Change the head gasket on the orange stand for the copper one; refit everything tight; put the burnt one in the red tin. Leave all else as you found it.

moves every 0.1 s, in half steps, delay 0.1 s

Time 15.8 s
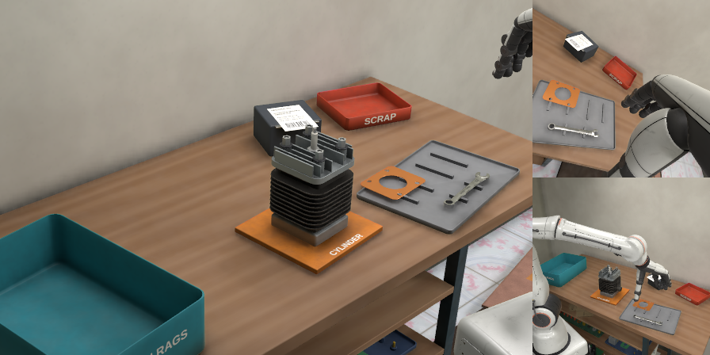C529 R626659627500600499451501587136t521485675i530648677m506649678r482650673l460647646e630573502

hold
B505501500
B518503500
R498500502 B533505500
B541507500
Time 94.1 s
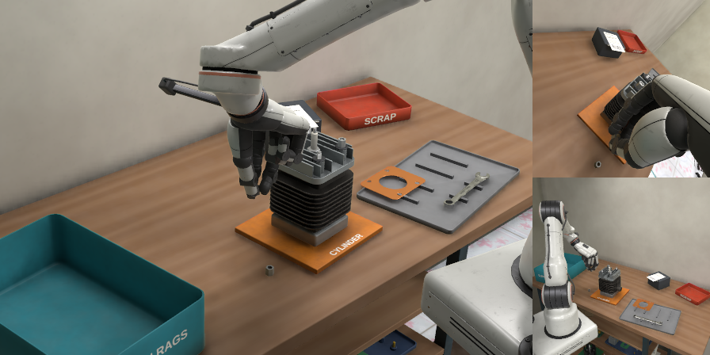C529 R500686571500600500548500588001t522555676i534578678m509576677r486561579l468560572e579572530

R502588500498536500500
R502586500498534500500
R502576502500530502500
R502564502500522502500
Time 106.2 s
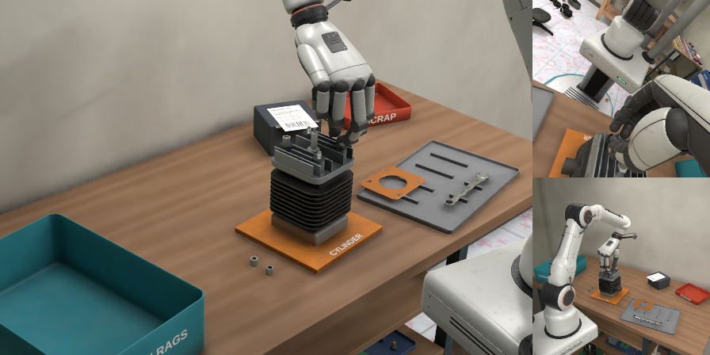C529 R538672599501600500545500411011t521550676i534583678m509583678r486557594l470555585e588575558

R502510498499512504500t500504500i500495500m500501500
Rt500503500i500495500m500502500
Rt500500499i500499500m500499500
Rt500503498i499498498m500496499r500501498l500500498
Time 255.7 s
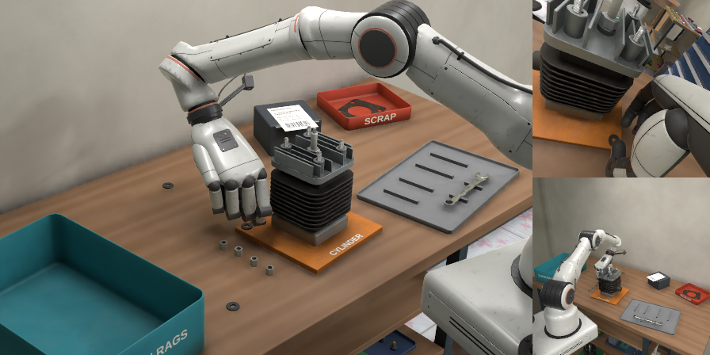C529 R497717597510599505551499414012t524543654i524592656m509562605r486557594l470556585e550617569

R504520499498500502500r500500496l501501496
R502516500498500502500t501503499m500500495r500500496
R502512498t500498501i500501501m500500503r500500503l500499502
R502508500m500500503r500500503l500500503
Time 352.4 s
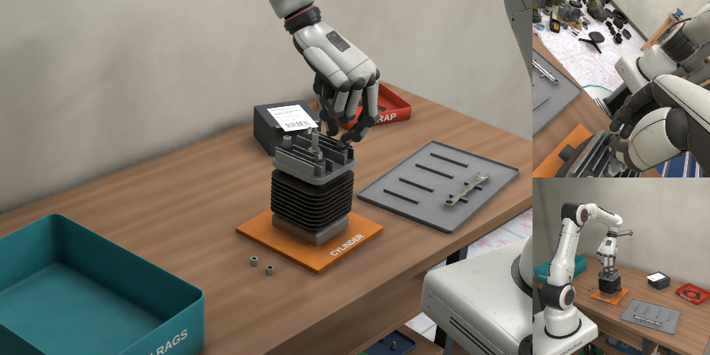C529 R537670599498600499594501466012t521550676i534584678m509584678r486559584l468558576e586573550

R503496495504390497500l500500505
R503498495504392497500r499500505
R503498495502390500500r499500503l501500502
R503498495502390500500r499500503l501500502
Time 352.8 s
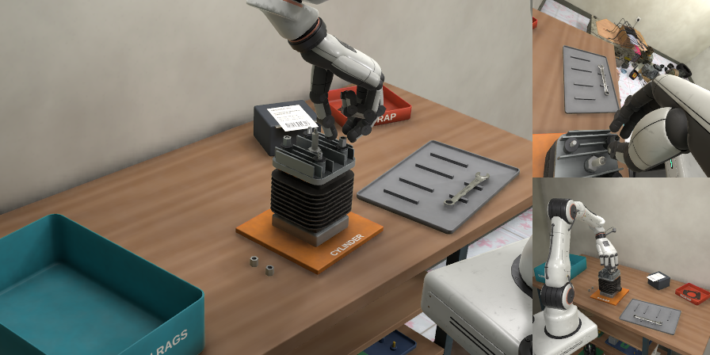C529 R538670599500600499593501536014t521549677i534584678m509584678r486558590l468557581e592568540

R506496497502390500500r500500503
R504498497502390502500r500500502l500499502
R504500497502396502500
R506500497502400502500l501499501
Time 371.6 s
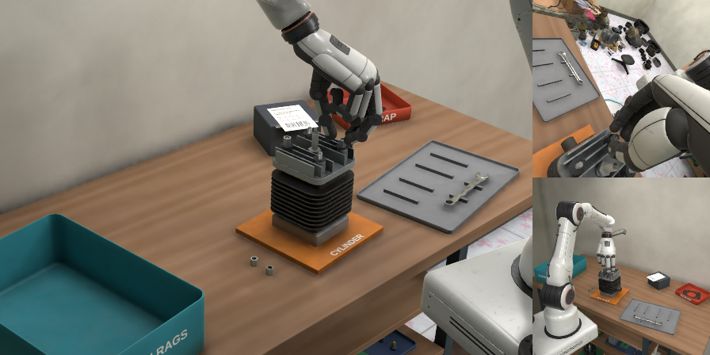C529 R537671599499600499599501490012t521550676i533583678m509584678r487559585l469557577e586572548

R503496495504390499500r499499506l501499505
R506496497504390499500r499500503l501500502
R504498497502392500500r500500503l501500502
R504498497502392500500
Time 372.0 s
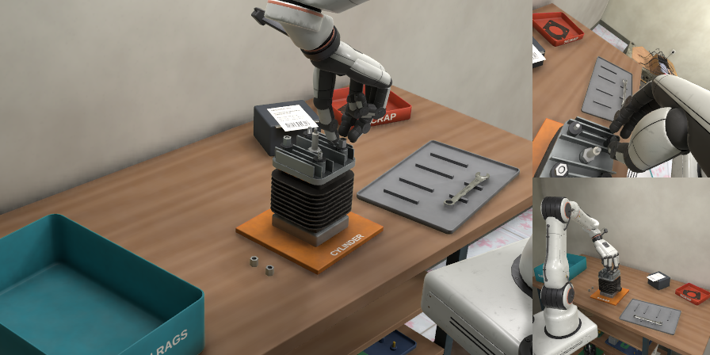C529 R538671599500600499568501574013t521549676i533583678m509584678r486557592l470556583e605563532

R504498497504394501500l500500502
R506500497502396502500l500500501
R506500497502406502500
R506500499503418504500
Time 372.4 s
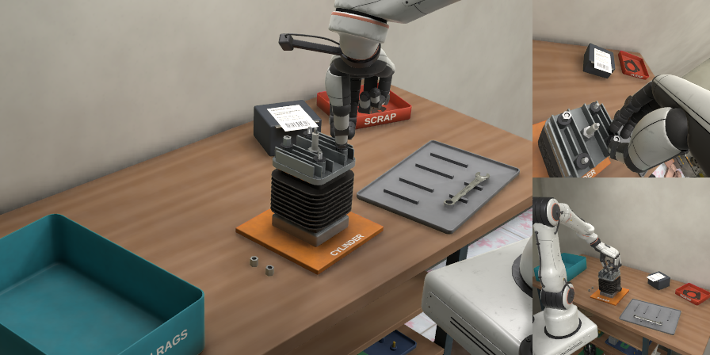C529 R538672598501600499506501600013t521549676i533583678m509584678r486557594l470556585e621562525

R506502501503430504500t500504500i500496500m500497500
R504506501502456502500t500505500i500495500m500496500
R502510502502480502500i500495500m500496500
R500508500500492502500t500499500i500495500m500496500
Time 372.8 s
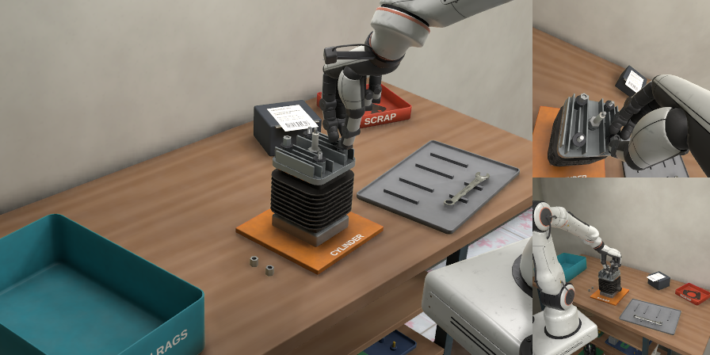C529 R538673598501600500463500593007t521552677i533579678m509581678r486557594l470556585e632563518

R502502502500498502500i500495500m500496500
Ri500495500m500496500
Rt501504499i500499499m500500499
R502500500500506500500t501508498i499499498m500500499r500501496l501500497
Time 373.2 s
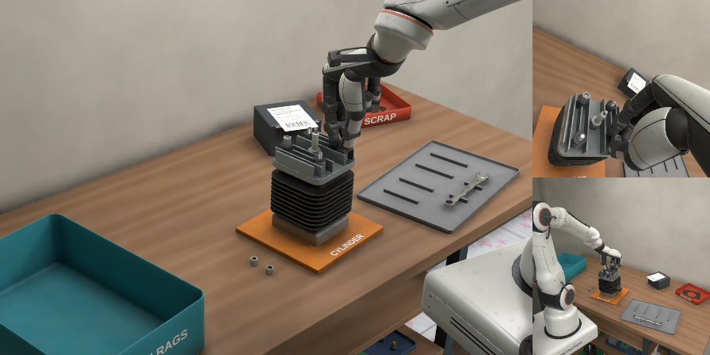C529 R538674598500600500462500592005t521550677i534575679m509577678r486557594l470556585e632563517

R502500498498526500500t501509498m500500499r500500496
R500500500498550500500t501506499r500500496l501501496
R498500500500574500500t501506498i499497499r500500496l501501496
R498500500500590500500t501507498i499496499m500498499r500500496
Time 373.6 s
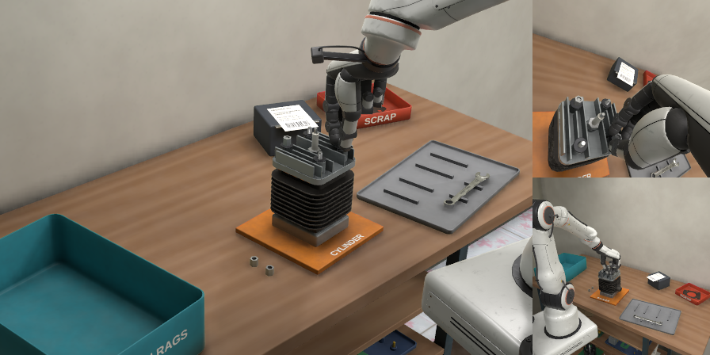C529 R539674598499600499488501599003t521553676i533577677m509578677r486557590l470556581e630562520

R496500503500598498500t501508498i499495499m500497499r500501496l500501497
R496502503498604498500t501509498r500501496l500501497
R496502503498604498500t502510497i499495498m500497498r500501496l500501497
R498502502498604498500m500496498r500501496l500501497
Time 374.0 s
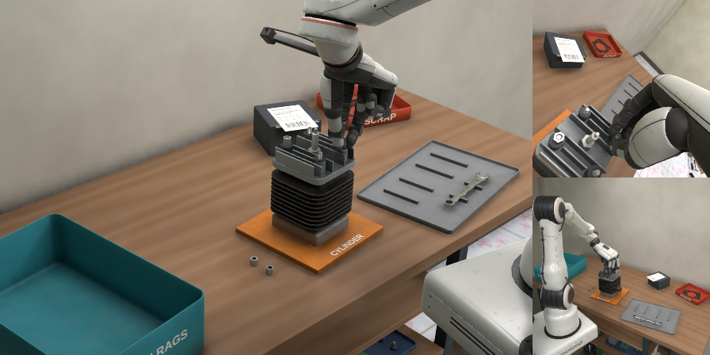C529 R538674598498600501566500575001t520554676i533575678m509578677r486558584l470558576e605563532

R499502504496606499500t503510497i499495498m500495498r499501496l500501497
R499502504496606499500r499501497l500501497
R501502504496606499500
R501502504496608501500r500502499
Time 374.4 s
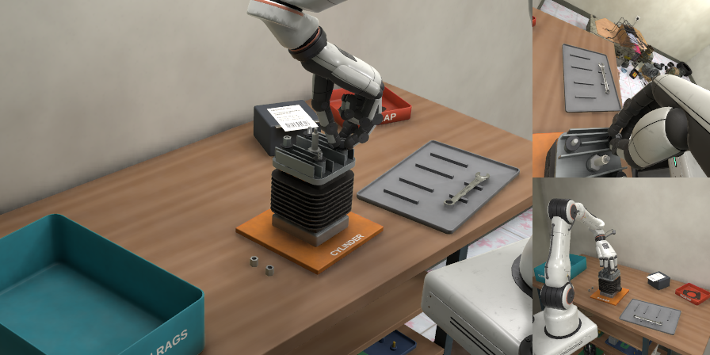C529 R538674599499600501599500515001t521555676i534575677m509579677r486559580l469559573e591568541

R501502504498606500500
R501502504498604500500
R503502504496606503500
R503502504497600505500t502507498i499496499m500496499
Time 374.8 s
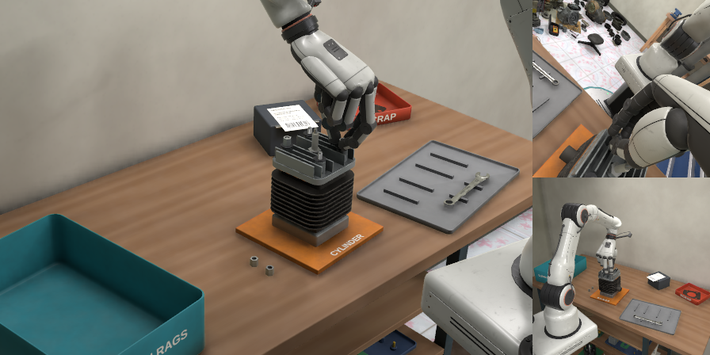C529 R538674599501600501574500432001t521555676i534575678m509579677r486560580l469559572e584575555

R503502504498584502500t501502500i500499500m500499500
R500502502498562502500t501500500i500501500m500499500
R500500502501532504500t501499500i500502500m500499499
R498496500501508504500t501498499i500503500m499500499
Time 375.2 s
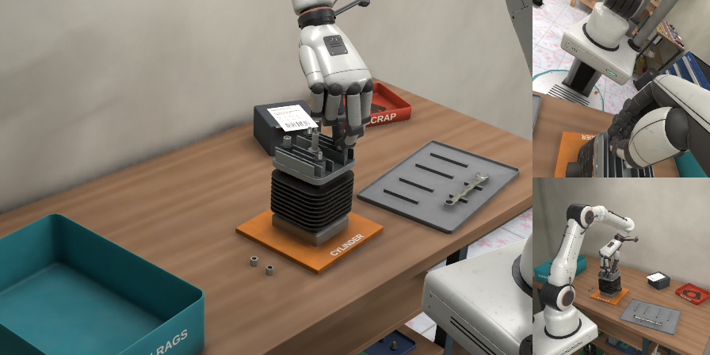C529 R538673599501600500536500407004t520553676i534576678m510583678r486560580l469559572e588575559

R498492500t500498500i500503500m499500499
R498488498500496502500t500497500i500504500m500500499
R500488498500476502500m500500499
R500492498500452502500t500499500i499501499
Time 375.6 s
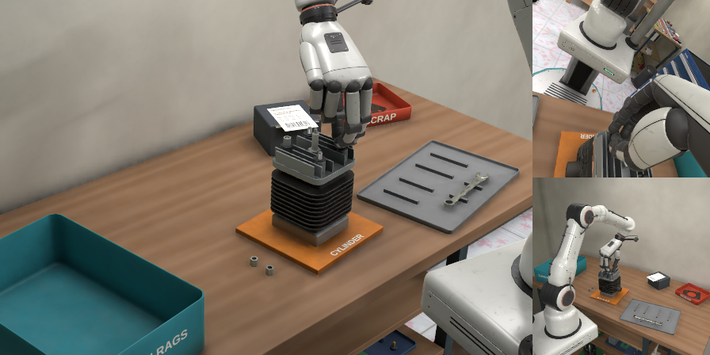C529 R538672599500600500539500408009t521551676i534581678m509583677r486560580l469559572e589574558

R500496498500424500500
R499498496502400500500i500502500r500499502l500499502
R499498494502392498500t501499501m500500501r500496505l501496504
R499496496502390498500i500502501r500498508l501497507
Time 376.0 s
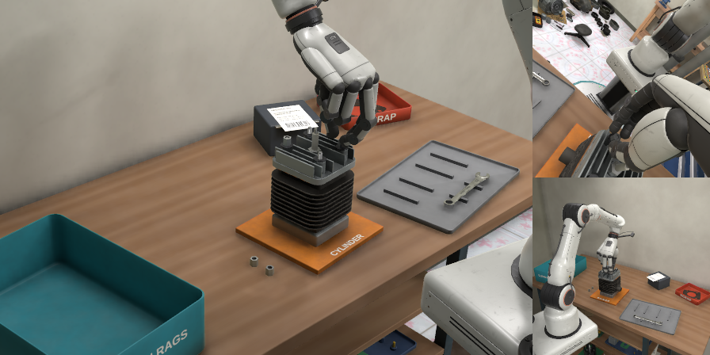C529 R538671599498600500585501447011t521550676i534582677m509584677r486560581l469558573e585574554

R501498496502388498500r500499506l501499504
R503498495504390499500r500500504l501500503
R503498495504390499500r500500503l501500502
R504498497502394500500r500500503l500500502
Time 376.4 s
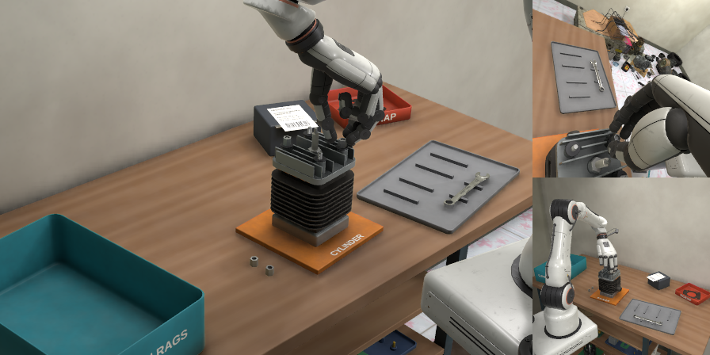C529 R538672599499600500597501526013t521549677i534583678m509584678r486557588l470556579e590569542

R502500498502412500500r500500503l500500502
R501502496502438500500t500504500i500497500m500497500r500500504l500500504
R502508498502460500500t500506500i500495500m500495500
R504512497502478502500t500506500i500495500m500495500
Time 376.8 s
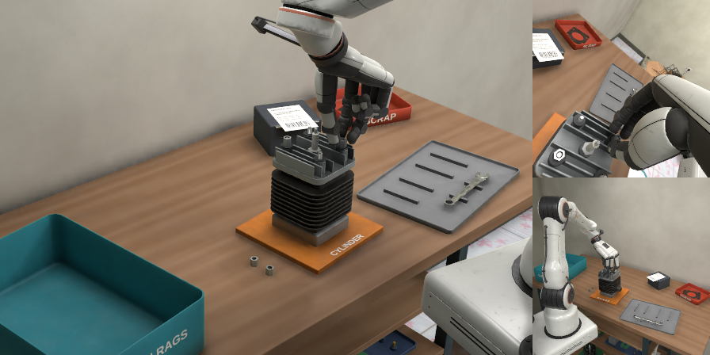C529 R538672598500600499566500575010t521551677i534582678m509582678r486557592l469556583e604564533

R502508500500492502500i500494500m500500499
R502504500500498500500t500501499i500494500
Rt500505498i500499499m500498499
Rt500509497i499499498m500495499r500500498l501500499
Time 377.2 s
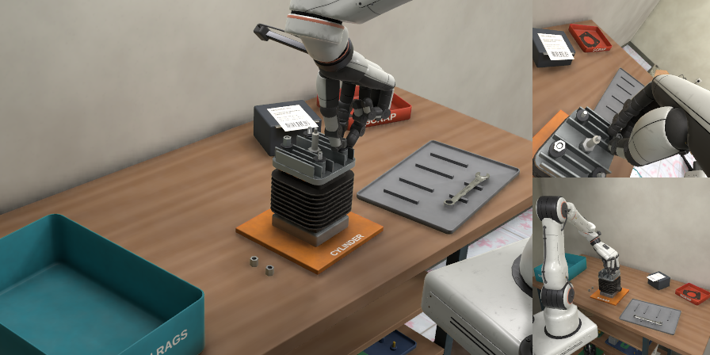C529 R538674598500600500561500579004t522553677i534576679m509582677r486558593l469556584e606563532

R502500500500504500500t501515495i499497498m499492498r500500496l501501496
R502502500500524500500t502527490i498491496m499487495
R502502502498548502500t504538484i496485494m499482492r500500496l501501496
R502504502498576500500t503535485i497487495r500500496l501501497
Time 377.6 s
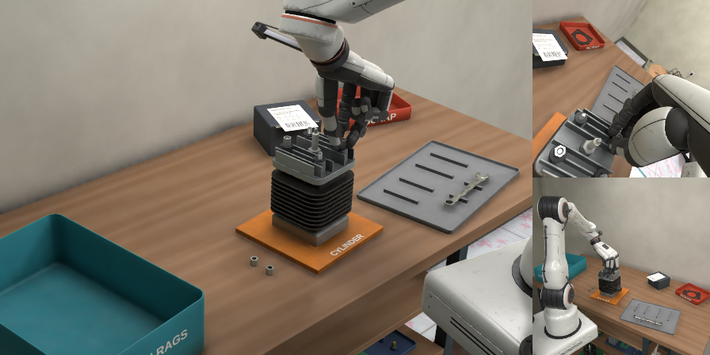C529 R538674598500600501570500572000t522556676i533574676m509581678r486558590l470557581e604564533

R502504502498596500500t503537483i497489495m498480490r499500496l500501497
R502504500498586500500m498480491r499501496l500501497
R502506500498566500500i497491496m498480491r500501496l500501497
R504506499498560500500t504535484i497489495m499479490r500501496l500501497
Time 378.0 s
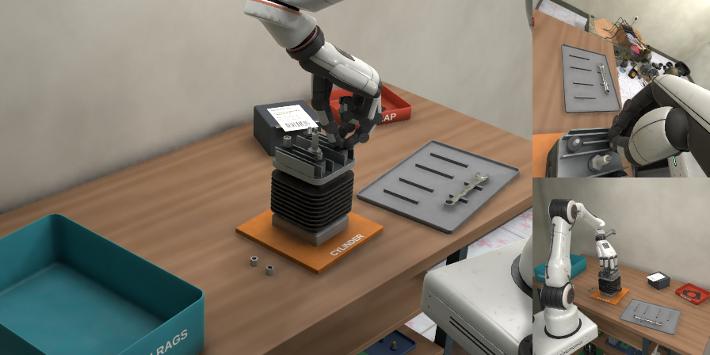C529 R537673599500600501599500514000t521557676i532570675m509582678r486558584l470558576e589569543

R504506499498564502500m499480490r500501496l500501497
R504506499498570502500t507535484m500479490l500501497
R506504499496574503500i498494497r499502498
R506506499498576502500i499496498m499480491
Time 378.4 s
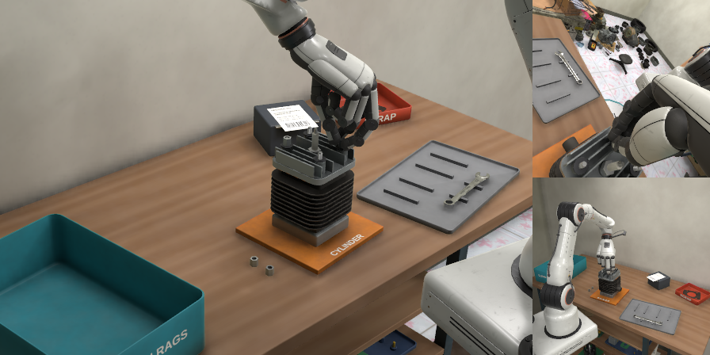C529 R537673599500600500596500471000t517559675i531565673m509582678r486559581l469559573e584573549

R506506499500576502500t509535484i499499499r499502499
R506506499500576502500m497478490
R506506499498574502500m499477489r500501499
R510506496498572502500i499496499m500488494
